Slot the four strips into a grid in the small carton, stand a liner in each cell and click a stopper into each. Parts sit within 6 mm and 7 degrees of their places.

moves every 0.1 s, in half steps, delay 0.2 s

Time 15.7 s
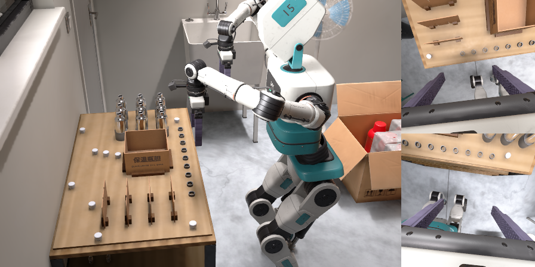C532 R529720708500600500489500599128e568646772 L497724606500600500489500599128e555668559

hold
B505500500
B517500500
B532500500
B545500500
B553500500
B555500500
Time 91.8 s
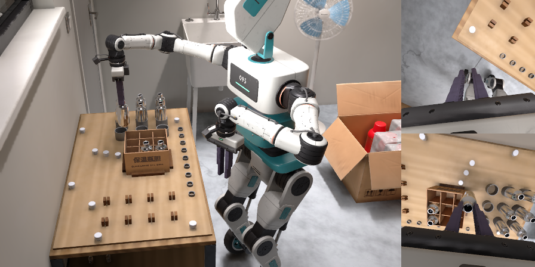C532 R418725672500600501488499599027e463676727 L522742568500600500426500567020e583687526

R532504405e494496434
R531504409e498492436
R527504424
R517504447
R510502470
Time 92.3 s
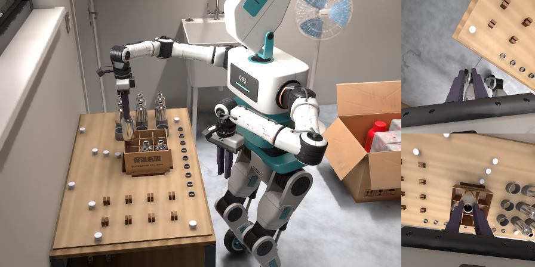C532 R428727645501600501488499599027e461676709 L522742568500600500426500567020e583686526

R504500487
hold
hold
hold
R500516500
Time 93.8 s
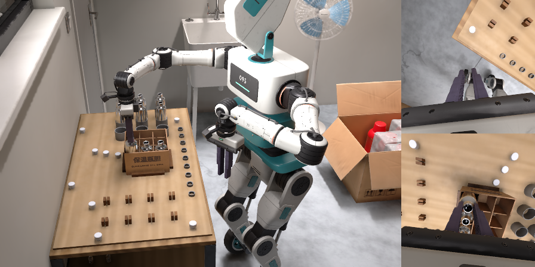C532 R429751641500600500488500599027e460687708 L522742568500600500426500567020e583687526

R500522500
R500512500
hold
hold
R500502500500500500519
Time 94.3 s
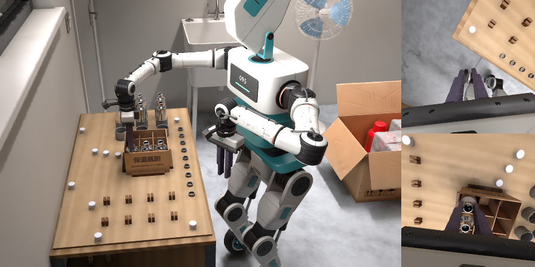C532 R429757641500600500488500599027e460689709 L522742568500600500426500567020e583687526

hold
hold
hold
hold
hold
R500488498
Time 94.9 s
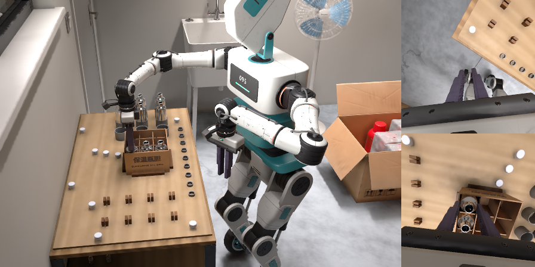C532 R429757641500600500488500599046e460690709 L522742568500600500426500567020e583687526

R500468498
R503452508
R505446524
R510456549
R518478576
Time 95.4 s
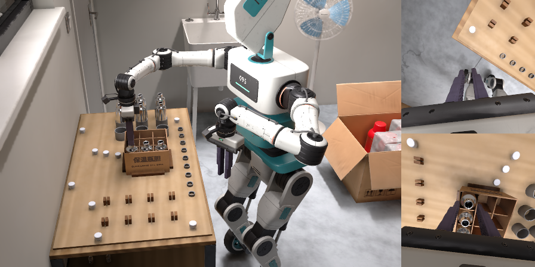C532 R430747644500600500488500599046e460686711 L522742568500600500426500567020e583687526

R522496596e513494601
R525502602
R525502604
R525502604
R525502604
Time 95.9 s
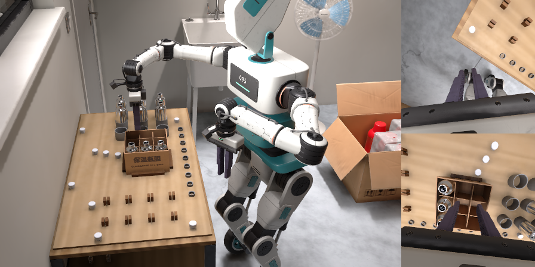C532 R436745670500600500488500599046e465685737 L522742568500600500426500567020e583687526

R525502604
R525504604
R525504604
R525502604
R525500604
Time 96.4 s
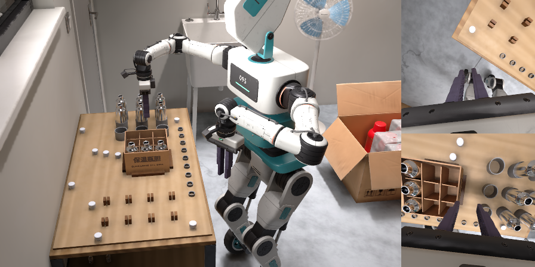C532 R443746699500600500488500599046e479687761 L522742568500600500426500567020e583687526

R525502604
R525502604
R523504602
R523506600
R521520584
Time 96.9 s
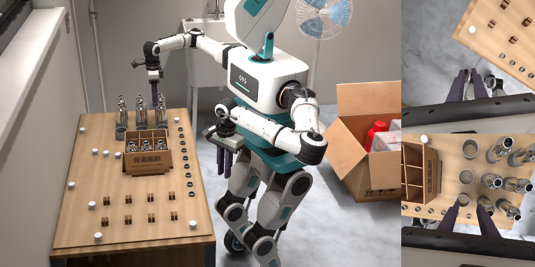C532 R449747725500600500488500599046e501687779 L522742568500600500426500567020e583687526

R514540559e547504522
R506550533e526504513
R502544512e511502505
R500530502e502500502
hold
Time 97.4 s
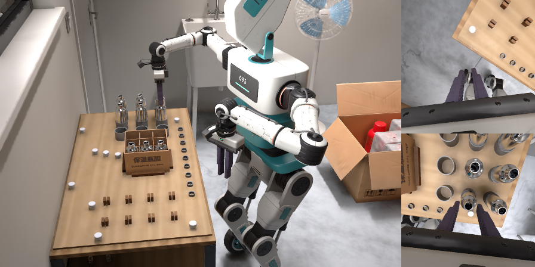C532 R453757739500600500488500599046e512687784 L522742568500600500426500567020e583687526

hold
R500500500
hold
R500500500500500500478
hold
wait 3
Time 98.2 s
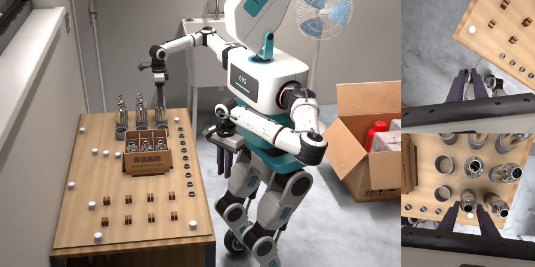C532 R453758739500600500488500599046e512687784 L522742568500600500426500567020e583687526

hold
R500490500
R500468500500500500496
R500446498
R500428498
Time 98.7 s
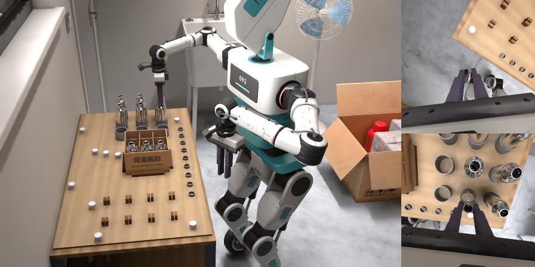C532 R453756739500600500488500599027e512687784 L522742568500600500426500567020e583687526

R500422486
R501426464
R504434437
R505444417
R506452406
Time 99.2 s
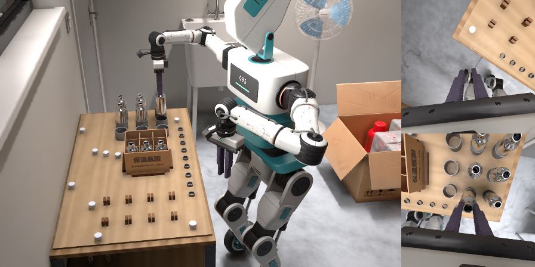C532 R453735731500600500488500599027e505687781 L522742569500600500426500567020e583687526

R507458400e425486451
R507466396e428478445
R507478394
R507488394
R506500392
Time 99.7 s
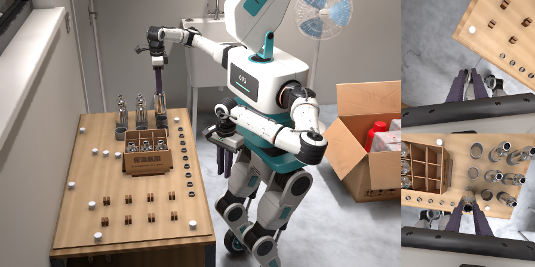C532 R455725703500600501488499599027e484683767 L522743568500600500426500567020e583687526

R506506392
R506508392
R507506394
R507506398
R505506415e473488429
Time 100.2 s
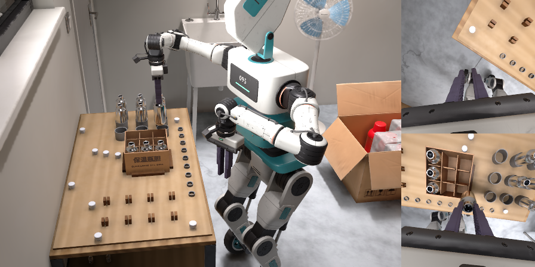C532 R457726674501600501488499599027e468680744 L522742568500600500426500567020e583687526

R504504439
R502500466
R500500488
R500500498
hold
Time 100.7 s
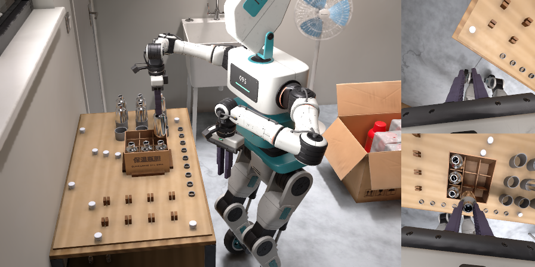C532 R458727659500600500488500599027e464678732 L522742568500600500426500567020e583687526

hold
R500516502
R500532502
R500542500
R500546500
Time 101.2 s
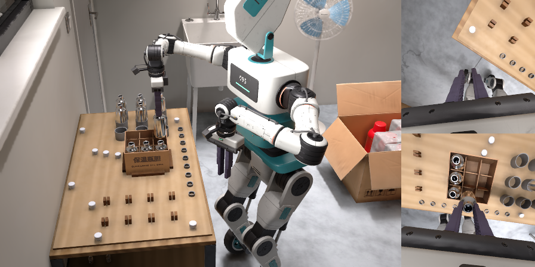C532 R458732660500600500488500599027e464680732 L522742568500600500426500567020e583687526

R500542500
R500534500
R500518500
hold
hold
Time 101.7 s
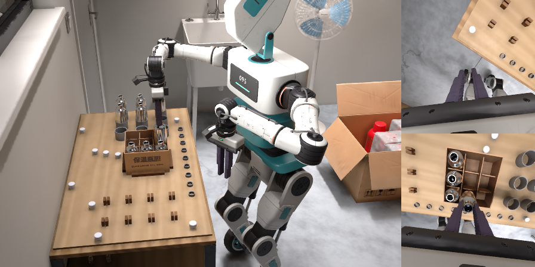C532 R458740660500600500488500599027e464684733 L522742568500600500426500567020e583687526

R500514500
R500532500
R500548500
R500554500
R500548500
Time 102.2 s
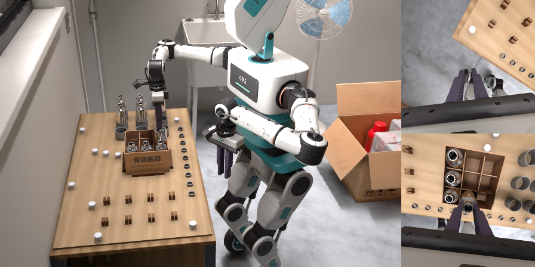C532 R458746659500600500488500599027e464687734 L522742568500600500426500567020e583687526

R500536500
R500526500
R500520500e500498500
Re500496502
hold
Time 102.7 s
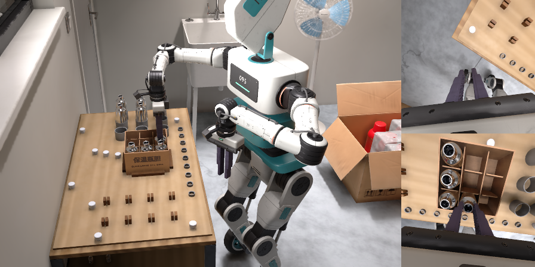C532 R457756660500600500488500599027e464691734 L522742568500600500426500567020e583687526

hold
hold
R502500500500500500519
hold
R500500500
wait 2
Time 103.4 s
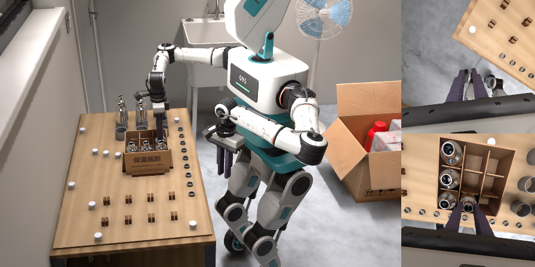C532 R458757659500600500488500599046e464691734 L522742568500600500426500567020e583687526

hold
R500490500
R500472500
R497456506
R492448517
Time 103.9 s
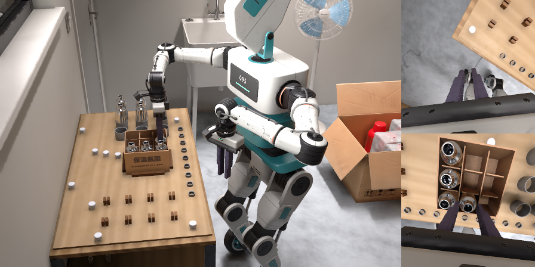C532 R458755660500600500488500599046e464690734 L522742568500600500426500567020e583687526

R485456538
R476476564
R468494581
R465502591
R464502593
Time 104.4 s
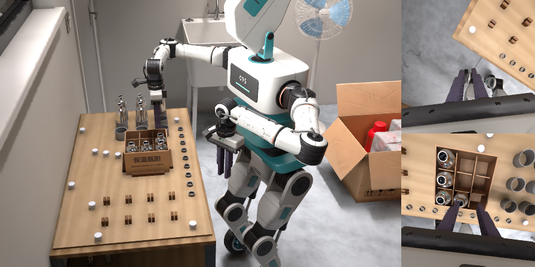C532 R453745670500600500488500599046e468687746 L522742568500600500426500567020e583687526

R464502593
R464502593
R464504593
R464504593
R462502594
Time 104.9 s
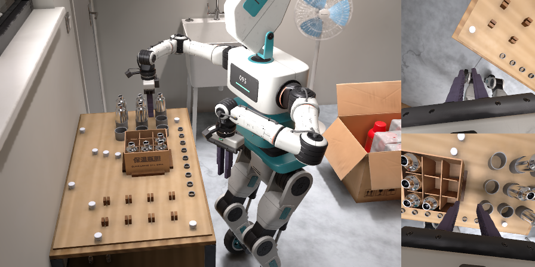C532 R444745696500600499488501599046e480688763 L522742568500600500426500567020e583687526

R461502592
R463502591
R465506591
R467510587
R471522572
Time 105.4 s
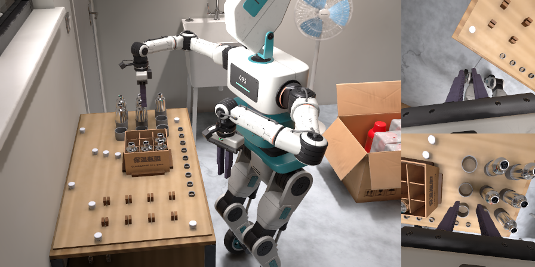C532 R433747724501600499488501599046e490688772 L522742568500600500426500567020e583687526

R480540547
R489548526
R497544508
R500528502
R500512500
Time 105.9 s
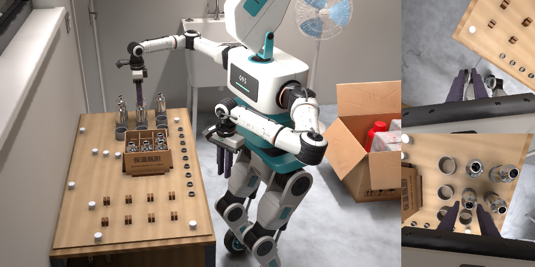C532 R428756736501600500488500599046e492689774 L522742568500600500426500567020e583687526

hold
hold
R500500498500500500478
hold
hold
hold
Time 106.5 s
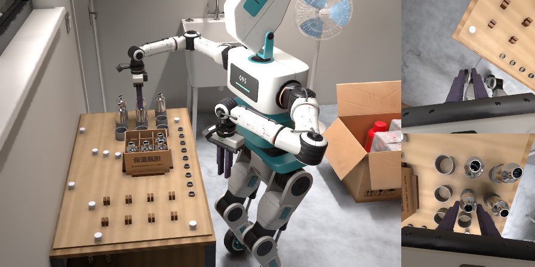C532 R428758735500600500488500599045e492689774 L522742568500600500426500567020e583687526

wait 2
R500496500500500500496
R500478500
R500456500
R500436500
R501424496
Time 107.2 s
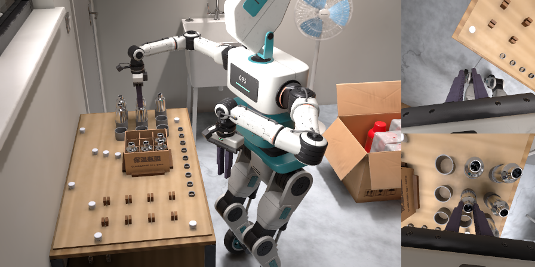C532 R428753735500600500488500599027e492688774 L522742568500600500426500567020e583687526

R505424473
R510430450
R513438428
R515446411
R518454403
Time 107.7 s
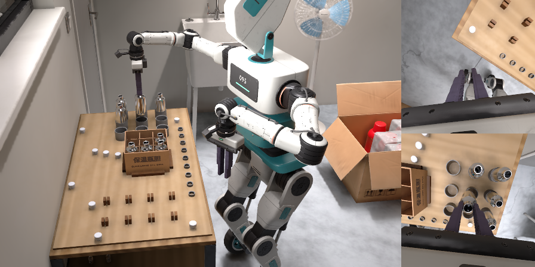C532 R430735728500600500488500599027e487687770 L522742568500600500426500567020e583687526

R520462401
R521472398e461466450
R519482395
R519492395
R521504395
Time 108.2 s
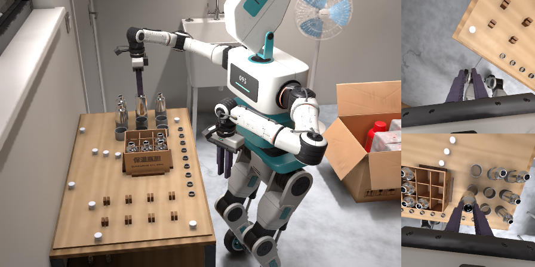C532 R434725701500600501488499599027e475681756 L522743568500600500426500567020e583687526

R521508395
R521508393
R519506397
R516506407e477488430
R513506428e485490447
